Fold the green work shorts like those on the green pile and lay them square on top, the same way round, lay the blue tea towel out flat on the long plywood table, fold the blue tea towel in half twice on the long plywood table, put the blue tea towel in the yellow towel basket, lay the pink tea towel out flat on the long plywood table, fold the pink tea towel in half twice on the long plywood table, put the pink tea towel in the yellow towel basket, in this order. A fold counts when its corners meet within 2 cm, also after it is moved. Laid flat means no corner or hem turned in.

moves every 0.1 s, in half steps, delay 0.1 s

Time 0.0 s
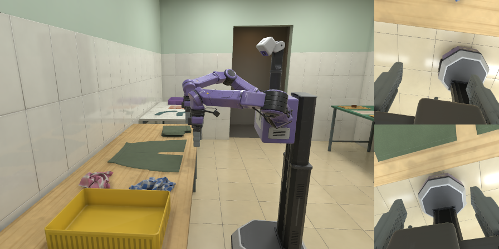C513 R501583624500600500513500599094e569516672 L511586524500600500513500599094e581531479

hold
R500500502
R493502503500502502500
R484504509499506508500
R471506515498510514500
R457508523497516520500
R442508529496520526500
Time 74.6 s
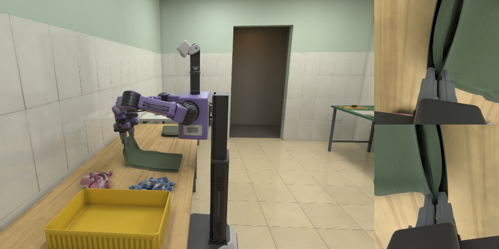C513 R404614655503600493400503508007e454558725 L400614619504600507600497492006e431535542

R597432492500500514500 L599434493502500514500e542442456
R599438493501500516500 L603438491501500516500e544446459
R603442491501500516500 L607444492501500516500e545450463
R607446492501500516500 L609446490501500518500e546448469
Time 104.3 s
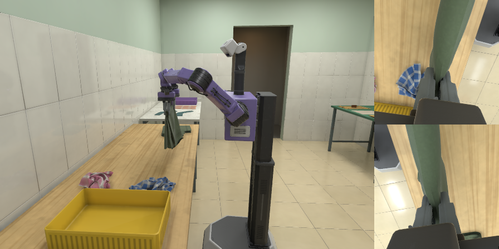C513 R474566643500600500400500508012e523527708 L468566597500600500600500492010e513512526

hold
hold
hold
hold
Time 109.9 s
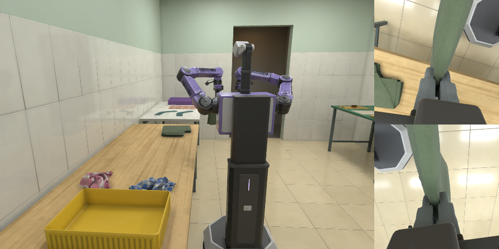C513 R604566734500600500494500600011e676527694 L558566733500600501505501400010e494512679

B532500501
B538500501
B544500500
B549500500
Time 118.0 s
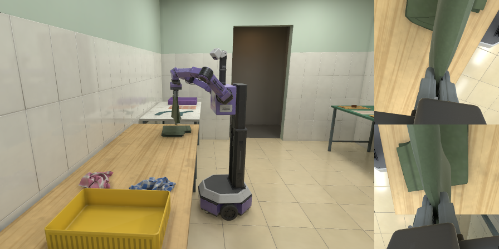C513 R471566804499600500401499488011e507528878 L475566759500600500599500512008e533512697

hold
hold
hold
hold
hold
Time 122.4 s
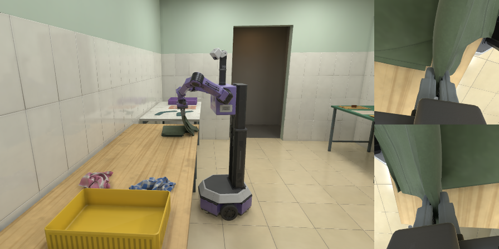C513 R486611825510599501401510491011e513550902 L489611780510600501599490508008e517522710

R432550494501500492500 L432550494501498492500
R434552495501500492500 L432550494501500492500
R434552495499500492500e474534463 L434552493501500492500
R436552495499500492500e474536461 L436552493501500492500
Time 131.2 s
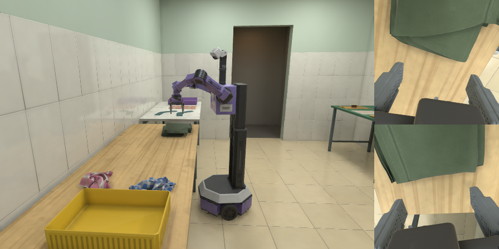C513 R474597832499600500400499492093e516543903 L477600767499600500600501509092e523516705

R565510572 L571526415e558514412
R556510562 L563522426
R544508550 L551518442
R529506531 L533512463
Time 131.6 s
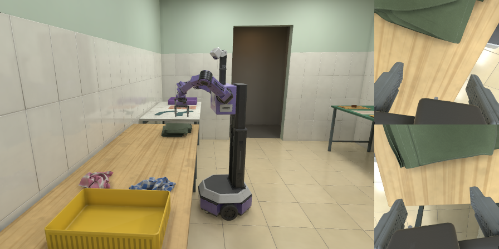C513 R483599843499600499400499492093e526545914 L487603754499600500600501509092e531518691

hold
R505502507
hold
L500500498
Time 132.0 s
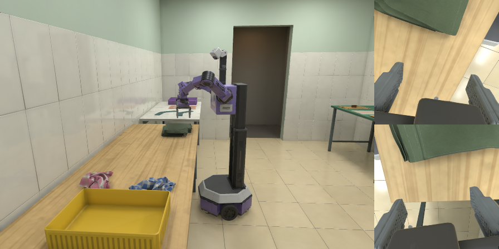C513 R486600846500600500400500492093e531546917 L490605751499600500600501509092e535519687

hold
L502500500
R505506497500500502500 L504506511
R509514493500500502491 L508512526502500502490
R518530487497500504500e503518505 L516524551503500505500
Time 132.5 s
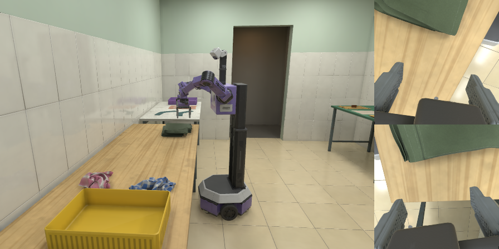C513 R486600845499600500400499492086e531546917 L491605752499600500600501509082e534518688

R528544480497500506490e503526507 L524536575503502507491
R535556475495500507500e505530507 L531546593503502507500
R537562474495500507492 L535550603505502507491
R539564472495500507500 L536552608505502509500e443498586
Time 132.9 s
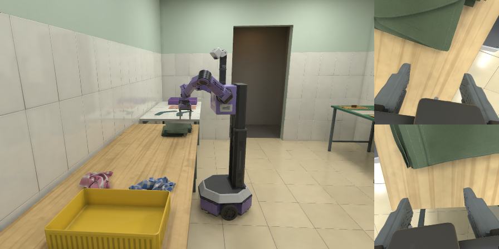C513 R490607842496600498400496492068e531549918 L494610762496600500600504508064e530517693

R540562470495500507492 L536552610507502509490
R540562470495500507500 L538552610507502509500
R540562470495500507492 L538552610507502507492
R539562472495500507500 L538552608507500507500e458508613
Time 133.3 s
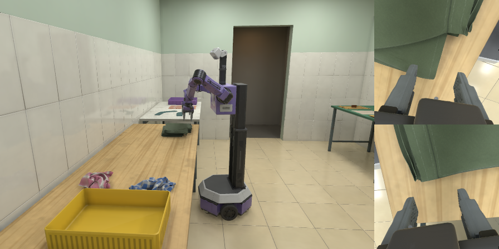C513 R496617838493600496401492492052e531553918 L499619779491600503599508507046e521517708

R539560472495500507497 L535550603505500507497e463514609
R532548477495500505500 L528540586505500507500
R523536482495500505500 L521530565
R514522490 L512518539
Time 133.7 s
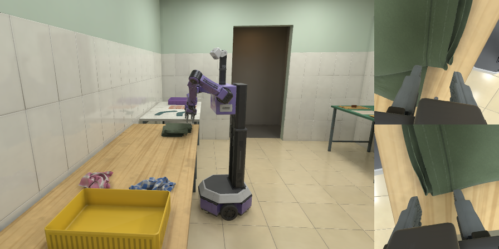C513 R501625834489599493401489493049e530556917 L505626794488599505599512507043e515518725

hold
L503502509
R500500498
hold
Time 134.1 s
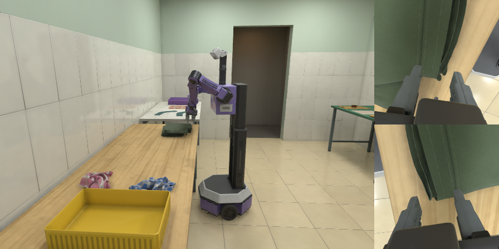C513 R503628833488599492401487493049e530558917 L506628798487599506599512507043e514519730

hold
R500500500500500500497
R500504500 L500504500
R500510500 L498510500
R502514500 L498514500500502500500
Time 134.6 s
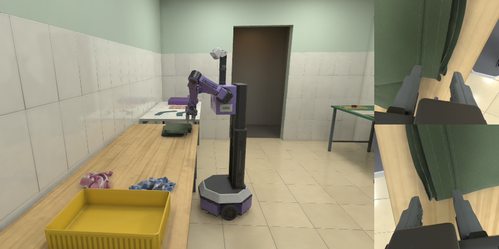C513 R503628833488599492401487493046e530558917 L506628798487599506599512507043e514519731

R502516500 L498516500
R500516500 L500516500
R500516500 L500516500
R502516500500500500496 L500516500
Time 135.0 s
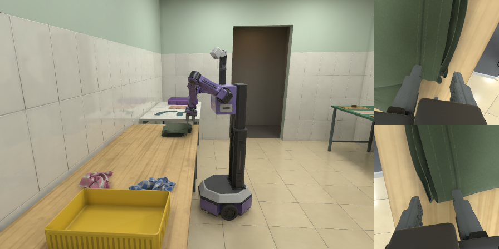C513 R503630833488599492401487493046e529559917 L505630798487599506599512507043e513520732

R502516500 L500516500
R500516500 L500516500
R500514500 L500516500
R500514500 L500516500502500500500
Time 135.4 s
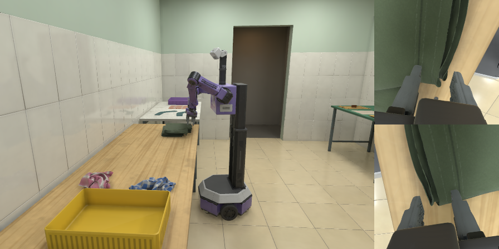C513 R503633833488599492401488493042e529560917 L505633798487599506599512507043e512521733

R500516500 L500516500
R500516500 L500516500
R500516500 L500516498
R500516500 L500516500
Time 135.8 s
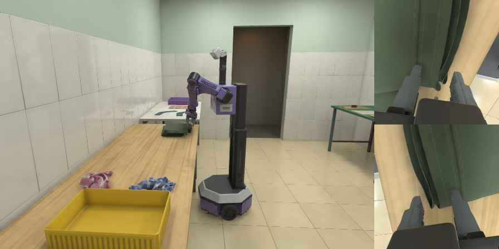C513 R503635833488599492401487493042e529560917 L505635798487599507599512507043e512523734

R500516500 L500516500
R500516500 L500514500e493514503
R500514500 L500514500
R502512500 L500512500
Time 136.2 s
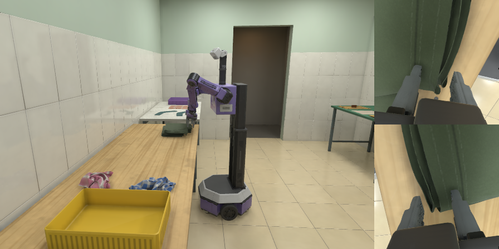C513 R503638833488599492401487493042e528561916 L505638798487599507599512507043e511524734

R500512500 L500512500
R500512500 L500512500
R500512500500502498500 L500512500
R500512500 L500512500
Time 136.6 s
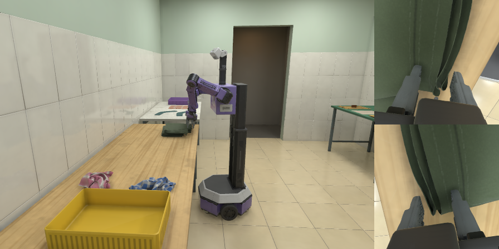C513 R503639833488599492401487493042e528562916 L505639798487599507599512507043e510525735

R500512500 L500512500
R500500500500500500500 L500500500
hold
hold
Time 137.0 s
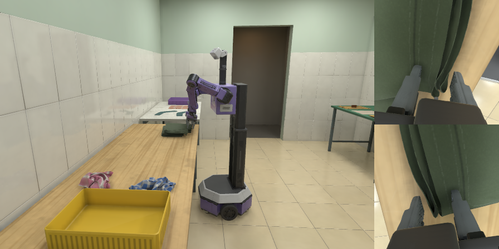C513 R503640833488599492401488494042e528562916 L505640798487599507599513507044e510525736

hold
hold
hold
R500500500
hold
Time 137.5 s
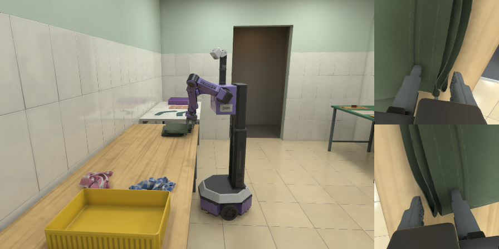C513 R503640833488599492401488493042e528562916 L505640798487599507599513507043e510525736

R500502500 L500502498
hold
R500502500500500500495 L500502498500500500494
R498502500 L498504500
R496502499502500500495 L496504499500500500493
R494502499 L496502499
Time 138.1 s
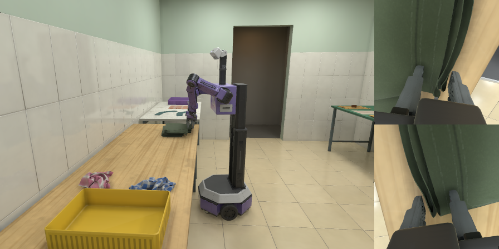C513 R503640833488599492401488493037e528562916 L505640798487599507599513507038e510525735

R494502499500500500494 L494502499500502498495
R492502499 L492502499
R492502499500500498495 L492502499500500498495
R492502499 L492502499
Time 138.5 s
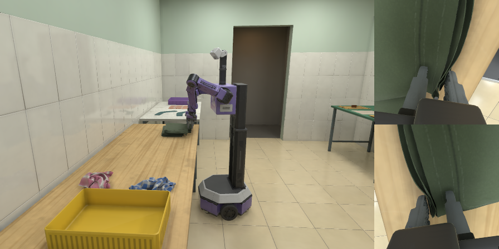C513 R502640833488599492401487493026e527562915 L505640798487599507599513506027e510526735

R492502499500500498495 L492502499498500500495
R490502500500500500500 L490502500
R490502500500500500494 L490502500500500500495
R490502500 L490504500500500500500
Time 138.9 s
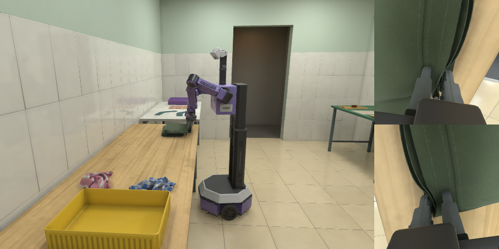C513 R501640833489599493401488493018e527562915 L504640798487599507599512506018e510526735

R490504498500500500496 L490502498500500500495
R490504498 L490502498
R490504498500500500497 L490504498500500500497
R490502500 L490504498
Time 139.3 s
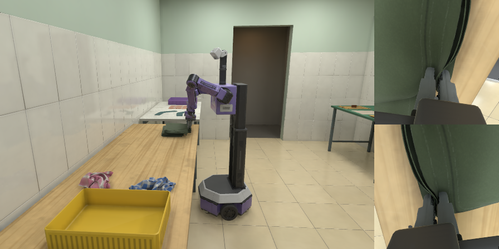C513 R500640833489599492401488493009e526561915 L502640798487599507599512507009e510526735

L492504497
hold
hold
R494504499500500500490 L496502497498500500490
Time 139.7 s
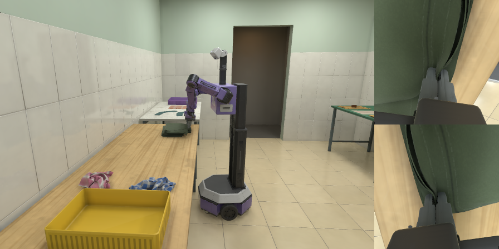C513 R499640833489599492401488493005e526561915 L502640798487599507599512507005e510526734

hold
R496504499 L496504497
L496504497500500500500
hold
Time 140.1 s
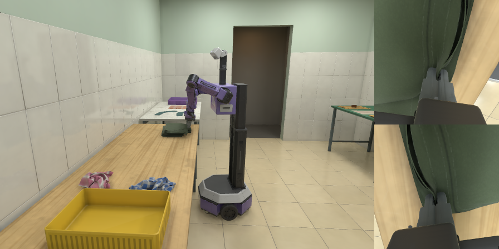C513 R499640833489599492401488493005e526561915 L501640798487599507599512506004e510526734

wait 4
R496502501 L498502498
R496498501 L496500497
R496494501 L496494497
R494486499 L494488497
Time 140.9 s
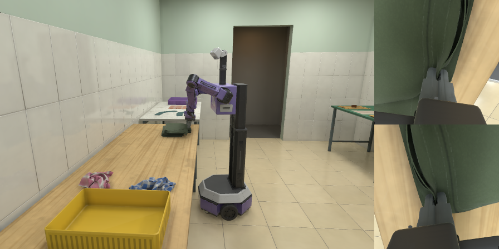C513 R499640833489599492401488493005e526561915 L501639798487599507599512507004e510526734

R492476499 L492476499498500500500
R488462498 L488466498
R484450499 L484452499
R478440498500502502500 L480442499
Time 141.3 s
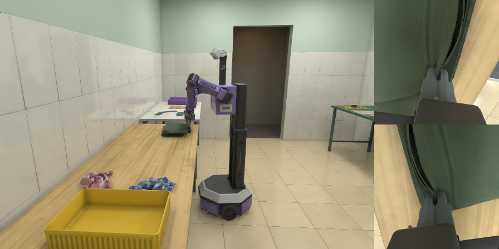C513 R498637833489599492401488493004e526560915 L500637798487599506599512507004e511525733

R468426499501502504500 L468426499500500502500e518472469
R456412497 L456414497499500504500e521470463
R442398496501500506500 L442400496499500506500e521472459
R428390494 L430390494499500506500e523472461
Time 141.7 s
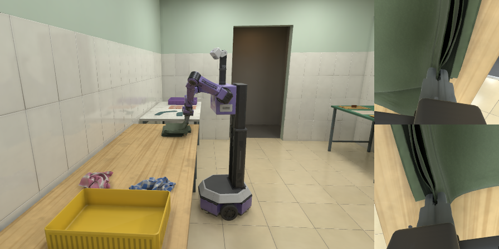C513 R492624832487599493401486494004e526554914 L495624797486599506599513507004e514519727

R420386492499500506500 L420386494499500506500e520476465
R414390493499500506500 L412388493499500506500e517482472
R408396492499500508500 L406396492499500508500e511488482
R402402491498500510500 L402402493498500510500e508492489
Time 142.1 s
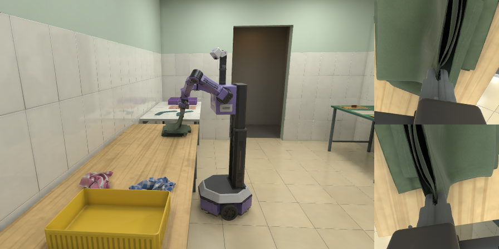C513 R482609832484599493401484494004e524548912 L484609797484598506598516507004e516516723

R394408492498500510500 L396410492500500510500
R390414491500500510500e466476462 L390414491500500510500
R388422493500500512500 L386422491500500510500
R388430491500500512500 L386432491498500512500
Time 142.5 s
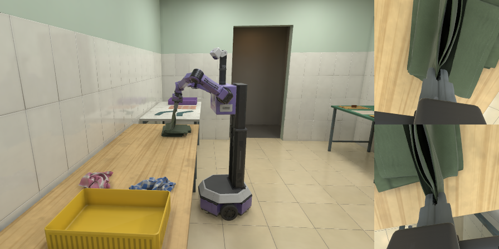C513 R466595831480598492402480494004e519543907 L469595796479598505598521506004e517516721

R390440493500500514500 L392442492498500512500
R396450492500500514500 L398450493500500514500e483518526
R404460494498500514500 L404458494500500514500e483520526
R412466493498500514500 L412466493500500514500e483522526
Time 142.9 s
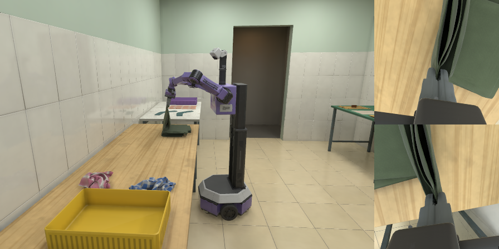C513 R449585829475596492404474494004e514540900 L451585794474596505596526506004e515518725

R424476495498500512500 L424474493500500512500e486518524
R438482497500500512500 L440482496500500510500e488516520
R456490498 L458488497499500508500e491512515
R472494499 L472494497499500506500
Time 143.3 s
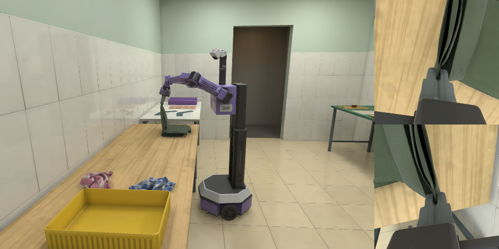C513 R435580829468594491406468494004e509540894 L438580793468595505595532506004e512521730

L484496499
hold
R498498500500500502500
L500498500500500502500
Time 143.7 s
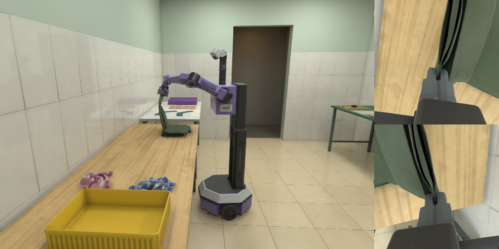C513 R433580828467594491406466494004e509540893 L435580793466594504594534506004e512522730

hold
hold
hold
R494500499 L494500499
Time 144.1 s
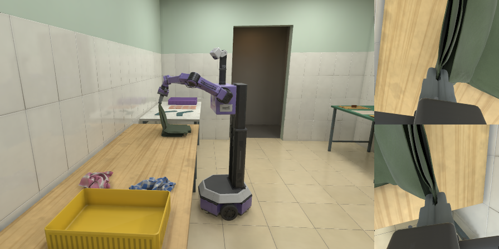C513 R432579828466594491406466494004e509540893 L435580793466594504594534506004e512522730

R484498497 L484498497
R468498497500500502500e485510479 L468498497500500502500
R454498496499500504500 L454498496501500504500
R446498495 L446498497
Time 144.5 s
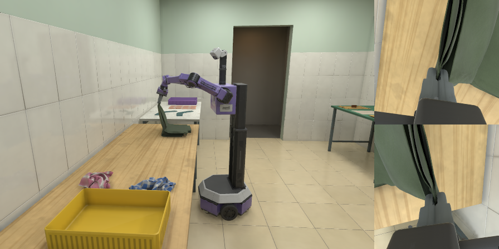C513 R430579828466594491406466494004e508540892 L432579793465594504594534506004e511523731

R444500494501498506500 L444498496501498506500
R450498496 L452498496
R462498496499500506500 L462496496
R476496498 L476498498499500504500
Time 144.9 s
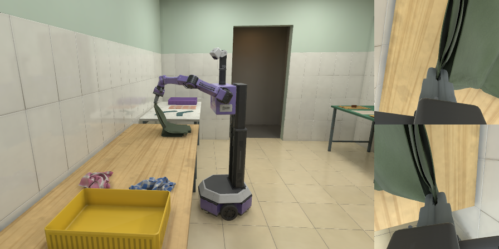C513 R421579827464593491407464493004e504541885 L423579792463593504593536507004e509528737

R490498498500500502500
R504500501501500494500 L502500500501500494500
R516504501501500484500 L516502501503500484500
R532506501502500476500 L534506502502500476500
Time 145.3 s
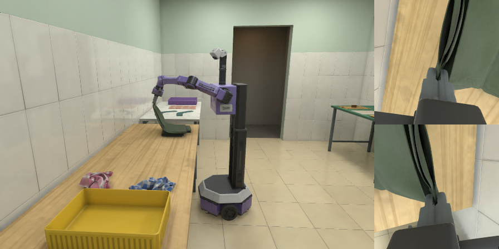C513 R420579827465593491407464493004e504541884 L422579792464593504593536507004e509529739

R548510502503500472500e497498493 L550512504503500472500
R566514503503500470500e503500507 L566514505503500470500
R580516506501500470500 L580516506501500470500
R588518507501500470500 L588518505501500472500
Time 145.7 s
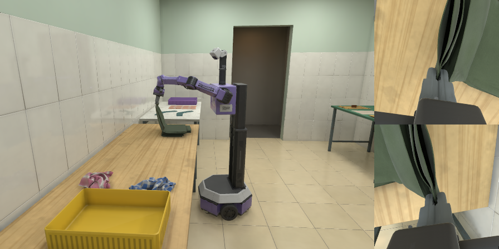C513 R427581828479597492403478493004e504541883 L429581793478597506597522507004e508530739

R590518507502500474500 L588518507500500474500e504488464
R576516507502500478500 L574516505502500478500
R556512506503500484500 L556512504
R534508502 L534508502502500490500
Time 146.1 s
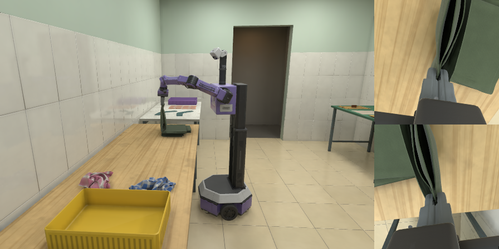C513 R441584829492599493401492493004e506540889 L443584794491599506599508507004e509528733

hold
L508500499
hold
R502500500
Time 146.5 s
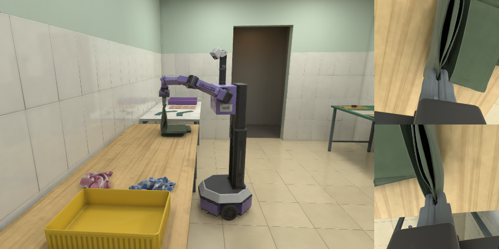C513 R443584829494600493400494493004e507539889 L445585794493600507600506508004e509527732

hold
R500500500498500498500
hold
R500500500
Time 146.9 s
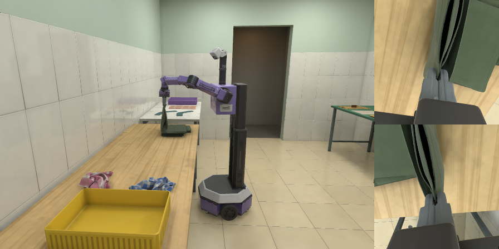C513 R443585829495600493400494493004e507539889 L445585794494600507600506508004e509527732

hold
hold
hold
hold
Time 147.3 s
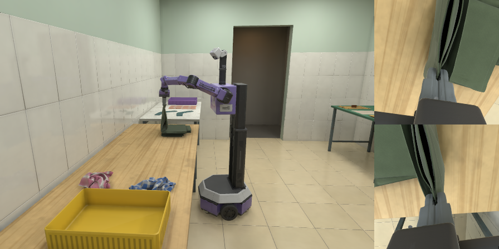C513 R443585829495600492400495493004e507539889 L445585794493600507600506508004e509527732

hold
R490498498502500502500 L490498500
R478496498501500506500 L474496500499500504500
R454492496500498512500e487510480 L450492497498502510500
R432490496499500516500 L424490495499500516500
R412486493498500522500 L404486494498500524500
